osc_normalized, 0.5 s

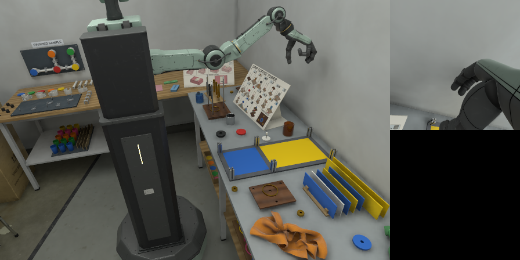R 59 -847 429, 0 -6 -100, -30 -95 6, 68, tips 20 13 149, 31 99 150, 8 99 150, -13 49 80. Base. Camera -1124 -114 885, 83 -12 -54, -19 -98 -7

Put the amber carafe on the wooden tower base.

[-0.029, 0.004, -0.141, 0.088, -0.002, -0.009, -0.18, 0.000, 0.000, 0.000, 0.000, 0.000, 0.000, 0.000, 0.000, 0.000, 0.000, 0.000, 0.000, 0.000, 0.000, 0.000]
